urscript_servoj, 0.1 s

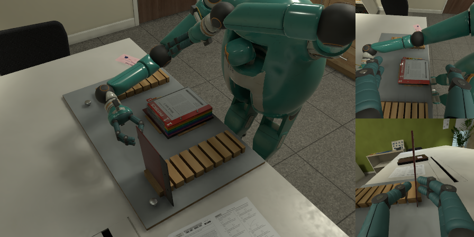R joints 53 25 -15 53 112 -74 8, 591 -56 146, 10 98 -17, 99 -12 -10, 12, tips 0 -15 145, 12 14 146, -12 14 146. L joints 131 56 -93 120 -44 31 -114, 321 -101 387, -9 -71 -70, -99 13 0, 126, tips 0 75 145, 12 -74 147, -12 -74 147. Torso joints 468. Base. Camera 983 644 947, -47 -57 -67, -77 64 0
servoj([0.9332, 0.4407, -0.2625, 0.9205, 1.9631, -1.2862, 0.1393]) # right
rq_move(231) # right
set_thumb([0.000, -0.015, 0.145]) # right
set_index([0.012, 0.014, 0.146]) # right
set_middle([-0.012, 0.014, 0.146]) # right
servoj([2.2854, 0.9756, -1.6280, 2.0941, -0.7616, 0.5484, -1.9931]) # left
rq_move(0) # left
set_thumb([0.000, 0.075, 0.145]) # left
set_index([0.012, -0.074, 0.147]) # left
set_middle([-0.012, -0.074, 0.147]) # left
set_torso([0.468])
set_base([0.000, 0.000, 0.0000])

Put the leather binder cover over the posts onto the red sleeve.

servoj([0.9462, 0.4322, -0.2630, 0.8976, 1.9577, -1.2846, 0.1148]) # right
set_index([0.012, 0.013, 0.146]) # right
servoj([2.2841, 0.9762, -1.6273, 2.0942, -0.7612, 0.5483, -1.9941]) # left
